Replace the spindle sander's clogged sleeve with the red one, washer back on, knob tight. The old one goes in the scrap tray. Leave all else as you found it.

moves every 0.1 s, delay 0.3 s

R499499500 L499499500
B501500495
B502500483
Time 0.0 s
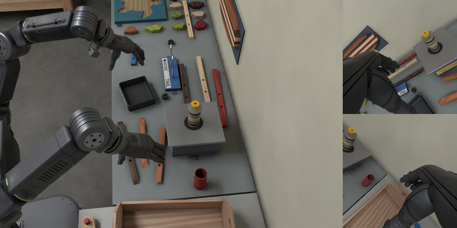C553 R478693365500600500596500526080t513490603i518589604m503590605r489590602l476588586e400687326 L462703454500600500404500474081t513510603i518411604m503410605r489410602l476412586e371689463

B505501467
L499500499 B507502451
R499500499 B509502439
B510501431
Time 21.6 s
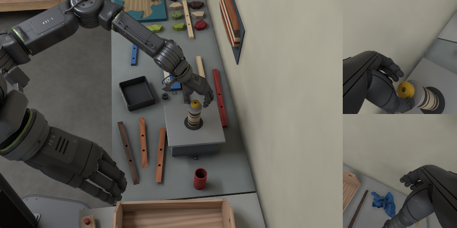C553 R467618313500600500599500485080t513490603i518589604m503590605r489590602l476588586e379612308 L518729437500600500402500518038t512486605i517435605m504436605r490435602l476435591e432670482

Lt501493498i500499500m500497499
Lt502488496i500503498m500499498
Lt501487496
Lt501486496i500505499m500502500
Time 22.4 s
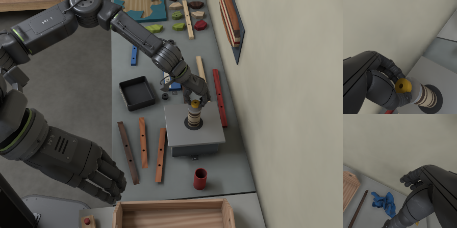C553 R466618313500600500599500485080t513490603i518589604m503590605r489590602l476588586e379612308 L517730437500600500402500518021t513477604i517443605m504443604r489444603l477443591e432670482

L500498499500461499500t502482494e512492480
L500498500500460499500
L500497500501464499500m500505498
L500492500501476500500
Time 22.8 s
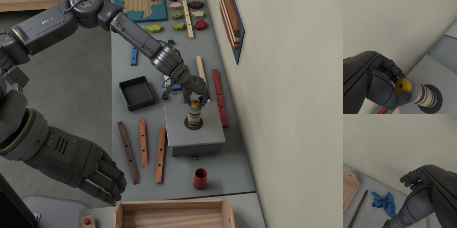C553 R467618313500600500599500485080t513490603i518589604m503590605r489590602l476588586e379612308 L517729437500600500400500495020t513476604i518444605m503444605r489446603l477445591e434668479

L499486500
L498479502500497500500
L495475504500501500500
L489478511500504500500e488488514
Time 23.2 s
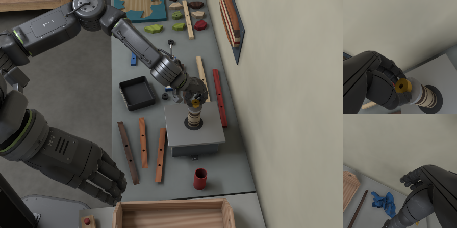C553 R467618312500600500599500485080t513490603i518589604m503590605r489590602l476588586e379612308 L517728437500600500409500459020t513476604i518444605m503444605r489448603l477446591e437666474

L483486518500506500500e484493522
L478505523500508500500e481501528
L477524526500509500500
L480542523500510500500
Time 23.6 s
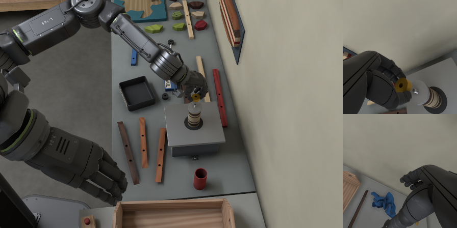C553 R467618313500600500599500485080t513490603i518589604m503590605r489590602l476588586e379612308 L515721439500600500408500460020t513475604i518443605m503443605r489448603l477446591e433663478

L484552518500511500500
L489556511500511500500
L492554506500511500500t501483495i499511497m501507498e500520504
L495546503500509500500
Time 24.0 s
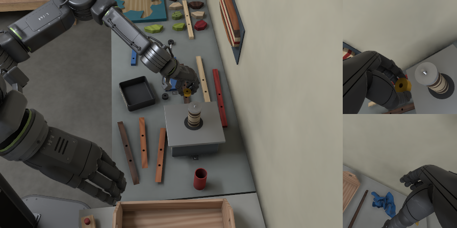C553 R467618313500600500599500485080t513490603i518589604m503590605r489590602l476588586e379612308 L508730447500600500405500470020t513475604i518443605m503443605r489448603l477446591e427668487

L496534501500507500500
L498520500
hold
hold
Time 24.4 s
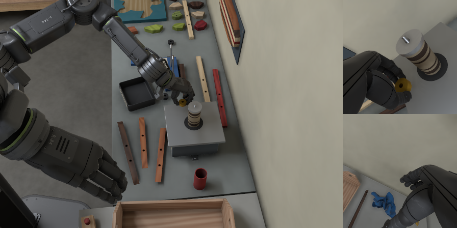C553 R467618313500600500599500485080t513490603i518589604m503590605r489590602l476588586e379612308 L506747450500600500402500482020t513476604i518443605m504443605r489448603l477446591e427675488

hold
hold
hold
L498501499
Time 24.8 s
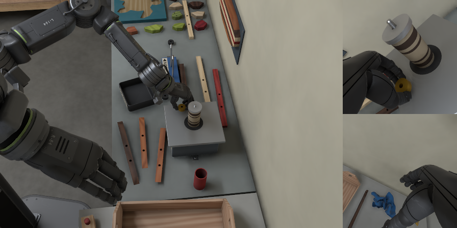C553 R467618313500600500599500485080t513490603i518589604m503590605r489590602l476588586e379612308 L506751450500600500401500484020t513476604i518443605m504443605r489448603l477446591e428676488

L497504499e501507500
L497505498e501510500
L497505499e500510501
hold
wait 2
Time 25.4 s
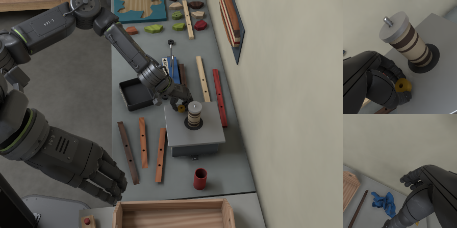C553 R467618313500600500599500485080t513490603i518589604m503590605r489590602l476588586e379611308 L506753450500600500401500484020t513476604i518443605m504443605r489448603l477446591e427678489

L499500499t502487496i499508498m500506498
L499501500t500496499i500503499m500502499
Lt500501500i500499500m500499500r500499500l500499500
L499499500t500501500i500499500m500498500r500498500l500498500
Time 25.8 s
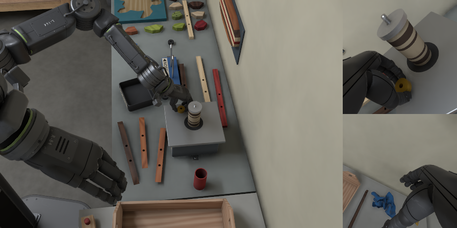C553 R467618313500600500599500485080t513490603i518589604m503590605r489590602l476588586e379611308 L506753450500600500401500484020t513476604i518443605m504443605r489448603l477446591e427679489

L499490499t500501500i500498500m500498500r500497500l500497500
L499478499t500502500i500498500m500497500r500497500l500497500
L500462498t500506500i500494500m500495500r500493500l500493500
L501449497t500512500i500489500m500490500r500486500l500487500
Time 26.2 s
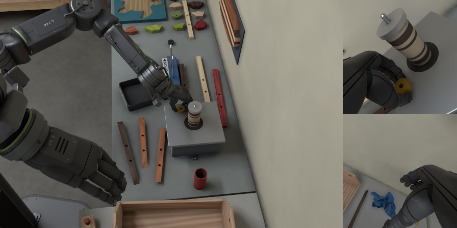C553 R467618313500600500599500485080t513490603i518589604m503590605r489590602l476588586e379611308 L506753450500600500401500484024t513478604i518441605m504442605r489446603l477444591e427679489

L503441494t500516500i500485500m500485500r500487500l500485501e497477500
L507438490t500518500i500483500m500483500r500483500l500485499e502476494
L513444484t500514500i500489500r500485499l500490498e509478486
L518455479t500508500l500492497e514482480
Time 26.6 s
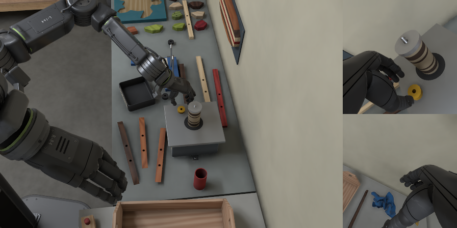C553 R467618313500600500599500485080t513490603i518589604m503590605r489590602l476588586e379611308 L506738449500600500401500484045t513489604i518431605m504431605r489433603l477431592e425673491

L521476475l500495498
L521495475
L517511479
L511519486
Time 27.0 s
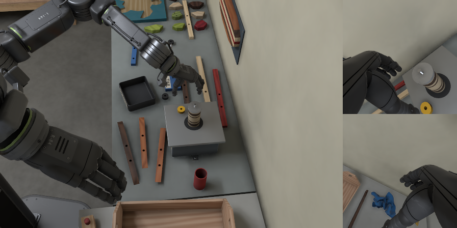C553 R467618313500600500599500485080t513490603i518589604m503590605r489590602l476588586e379612308 L512722443500600500401500484070t513502605i518420606m504420605r489419602l477420590e429667485

L505515493
hold
hold
L498500500
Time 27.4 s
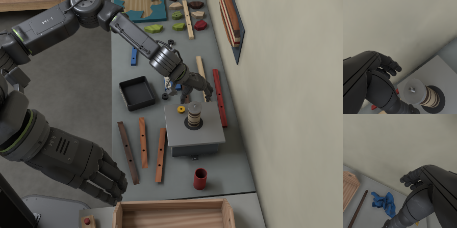C553 R467618313500600500599500485080t513490603i518589604m503590605r489590602l476588586e379612308 L517727437500600500401500484070t513502605i518420606m504420605r489419602l477419589e434669479

hold
hold
hold
hold
L499499501
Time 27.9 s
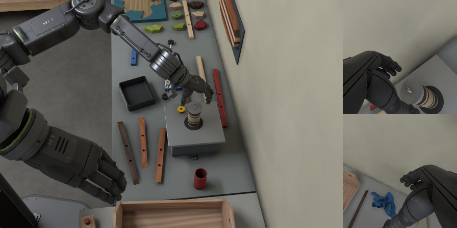C553 R467618313500600500599500485080t513490603i518589604m503590605r489590602l476588586e379612308 L517728437500600500401500484070t513502605i518420606m504420605r489419602l477419589e434669479

hold
hold
hold
L499506499t500497500i500502500m500503500r500504500l500502501
L498513499t500492500i500508500m500509500r500510500l500507503
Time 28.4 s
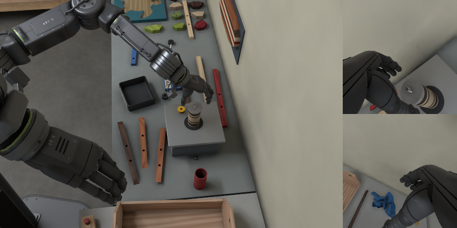C553 R467618313500600500599500485080t513490603i518589604m503590605r489590602l476588586e379612308 L517728437500600500401500484070t513502605i518420606m504420605r489419602l477419589e434669479

L498517499t500488500i500511500m500512500r500513500l500511502
L498515500t500489500i500511500m500512500r500513500l500511502
L498510500t500489500i500511500m500511500r500511500l500511500
Lt500491500i500505500m500505500r500505500l500504500
Lt500502500i500505500m500504500r500503500l500504500
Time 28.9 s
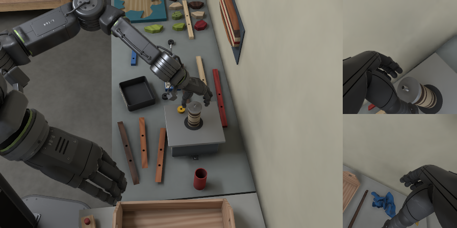C553 R467618313500600500599500485080t513490603i518589604m503590605r489590602l476588586e379612308 L517732437500600500401500484052t513493605i518429606m504429605r489430602l477428592e435671479

Lt500496499i499503499m500501499r500503500l500504500
Lt501489498i499506499m500503499
Lt501481497i499508499m500504499
L499499500t501483497
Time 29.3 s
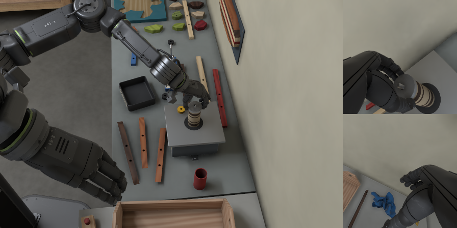C553 R467618313500600500599500485080t513490603i518589604m503590605r489590602l476588586e379612308 L517734437500600500401500484041t513489605i518435606m504436605r489437602l477435592e435672479

Lt500482497i500511498m500507499r500503500l500502500
Li500512498m500508499l500503500
hold
hold
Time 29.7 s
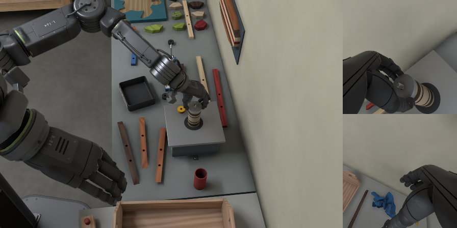C553 R467618313500600500599500485080t513490603i518589604m503590605r489590602l476588586e379612308 L517734437500600500401500484038t513486604i518435606m503435605r489440602l477438592e435672479

hold
L499494500
L499487500e500492498
L498477500
L497470501
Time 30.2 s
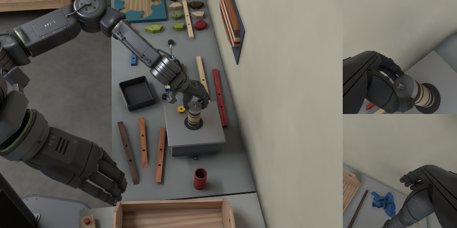C553 R467618313500600500599500485080t513490603i518589604m503590605r489590602l476588586e379612308 L517734437500600500401500484038t513487604i518436605m503436606r489442602l477441592e435672479

L492468507
L486472514
L480486521
L477502524
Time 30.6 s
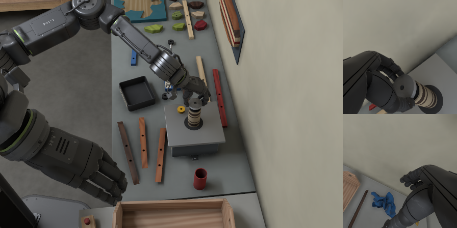C553 R467618313500600500599500485080t513490603i518589604m503590605r489590602l476588586e379612308 L517727437500600500401500484038t513487604i518436605m503436606r489443602l477441592e433668480

L478524523
L481540520e489513515
L486551514
L491552509
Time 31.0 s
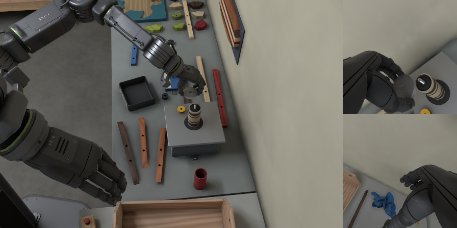C553 R467618313500600500599500485080t513490603i518589604m503590605r489590602l476588586e379612308 L511723444501600500401501484038t512487604i518436605m503436606r489442602l477441592e427668488

L495544504
L497534501
L498519500
hold
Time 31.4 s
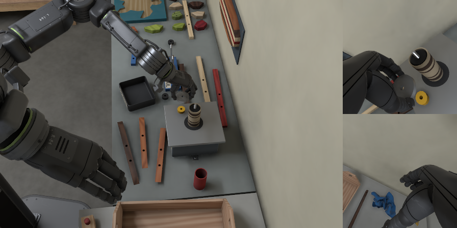C553 R467618313500600500599500485080t513490603i518589604m503590605r489590602l476588586e379612308 L507739449500600500401500484038t512487604i518436605m503436606r489442602l477441592e426674490

hold
hold
hold
L499499499
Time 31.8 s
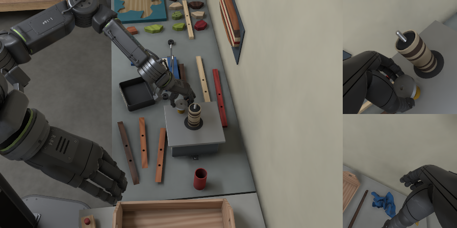C553 R467618313500600500599500485080t513490603i518589604m503590605r489590602l476588586e379612308 L506746450500600500401500484038t512487604i518436605m503436606r489442602l477441592e426676490

hold
L499499498
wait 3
L498504499
L498509499
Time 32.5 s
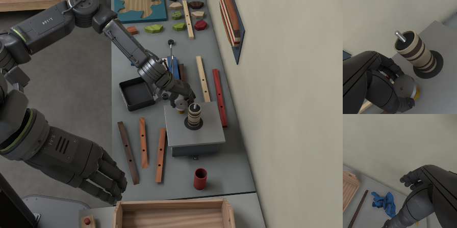C553 R467618313500600500599500485080t513490603i518589604m503590605r489590602l476588586e379612308 L506746449500600500401500484038t512487604i518436605m503436606r489442602l477441592e426676490

L498512499
L498510499
L499506499
hold
hold
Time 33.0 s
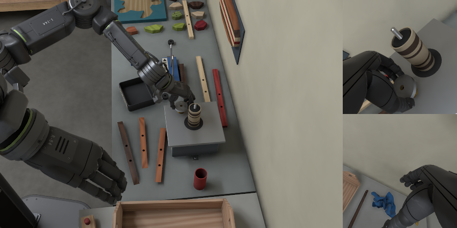C553 R467618313500600500599500485080t513490603i518589604m503590605r489590602l476588586e379612308 L506750449500600500401500484038t512487604i518436605m503436606r489442602l477441592e427678489

hold
L498500500t501486498i499508499m501506498
L498501500t500495500i500503500m500502500
Lt500501500i500499500m500499500r500499500l500499500
L499498500t500501500i500499500r500498500l500498500
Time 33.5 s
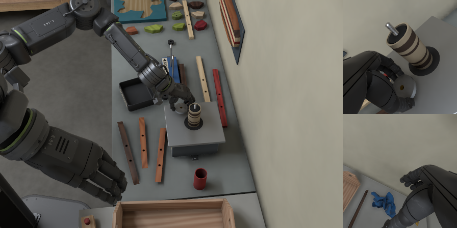C553 R467618313500600500599500485080t513490603i518589604m503590605r489590602l476588586e379612308 L506751449500600500401500484038t512487604i518436605m503436606r489442602l477441592e427678489

L499489500500501500500t500501500i500498500m500498500r500497500l500497500
L500476499500502500500t500502500i500498500m500497500r500497500l500497500
L501458497500503500500t500505500i500495500m500494500r500493500l500493500e495481503
L502445495500505500500t500509500i500490500m500490500r500486501l501486499
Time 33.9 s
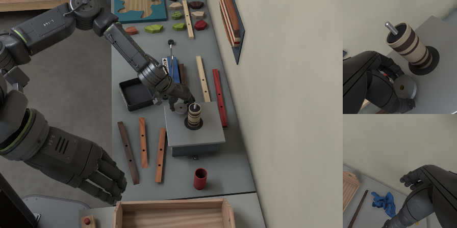C553 R467618313500600500599500485080t513490603i518589604m503590605r489590602l476588586e379612308 L506751449500600500401500484042t512489605i518434606m503435606r489441602l477440592e427678489

L506440491500506500500t500512500i500487500m500488500r500481500l500484498
L512445485500506500500t500509500
L519463478501505500500
L523484473500505500500t500501500i499499500l500498499
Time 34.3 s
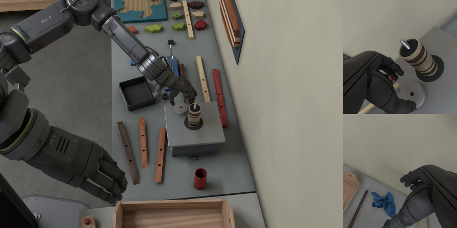C553 R467618313500600500599500485080t513490603i518589604m503590605r489590602l476588586e379612308 L507737448500600500401500488056t512495605i518427606m503427606r489430603l477429592e425672490

L522504475500504500500l500498499
L517513480500504500500
L509513488
Ll500499500
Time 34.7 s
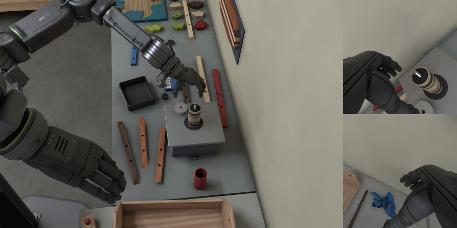C553 R467618313500600500599500485080t513490603i518589604m503590605r489590602l476588586e379612308 L513726441500600500400500494070t512502605i518419606m503420606r489419602l477421590e431669484

hold
hold
hold
hold
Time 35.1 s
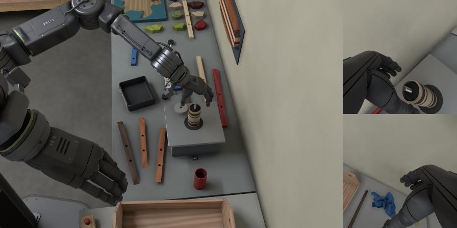C553 R467618313500600500599500485080t513490603i518589604m503590605r489590602l476588586e379612308 L517730437499600500400499497069t512502605i517420606m503420606r489419602l476419589e433670480

L499507500t500496500i500504500m500505500r500506500l500504502e502499497
L499514500t500490500i500510500m500510500r500512500l501510502
L499521500t500490500i500510500m500511500r500513500l501511502
L498524500t500490500i500510500m500512500r500512500l500510501
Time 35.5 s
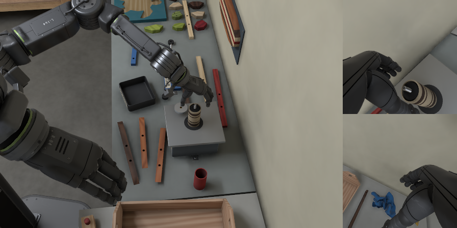C553 R467618313500600500599500485080t513490603i518589604m503590605r489590602l476588586e379612308 L517730437500600500400500497068t512501605i517420606m503421606r489420602l476419590e433670480

L498522500t500491500i500510500m500513500r500512500l500511500
L498519499t500491500i500511500m500512500r500511500l500512500
L499511499t500491499m500503499r500505500l500504500
Lt501501500i500502500m500503499r500504500l500505500
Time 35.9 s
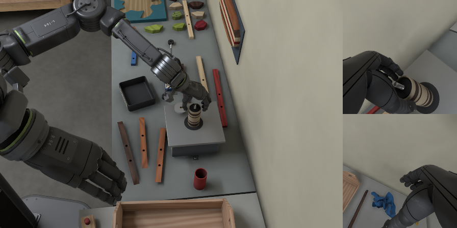C553 R467618313500600500599500485080t513490603i518589604m503590605r489590602l476588586e379612308 L517738437500600500400500497042t512489605i517434606m503436606r489436602l477434592e434673480

Lt502488498i500508498m501506498
Lt503474493i500515496m501510497
Lt504465488i500520494m501512496
Lt504467488
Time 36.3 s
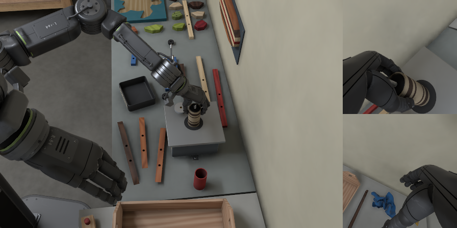C553 R467618313500600500599500485080t513490603i518589604m503590605r489590602l476588586e379612308 L517741437500600500400500497036t512486605i517437606m503438606r489444602l477442592e435674479

Lt504466488i499521494m500515496r500503500l500503500
hold
Li498522494l500502500
hold
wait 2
